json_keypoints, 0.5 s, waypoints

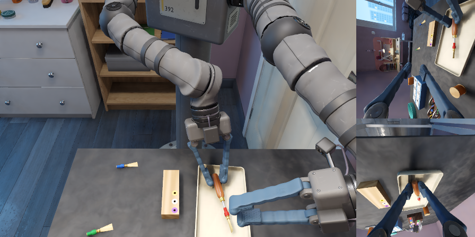R 553 330 27, 28 36 -89, -60 79 12, 16. L 686 418 167, 33 -83 -45, -12 44 -89, 24. Camera 935 428 609, -63 -34 -70, -47 88 0
{"right": {"points": [519.4, 287.4, 133.8, 564.3, 316.1, 24.8, 542.6, 344.4, 29.2]}, "left": {"points": [646.6, 517.6, 220.9, 683.8, 427.7, 147.2, 688.9, 408.5, 186.4]}}

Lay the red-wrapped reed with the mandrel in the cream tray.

{"right": {"points": [519.4, 287.4, 132.4, 567.6, 311.7, 22.7, 539.3, 348.8, 28.5]}}
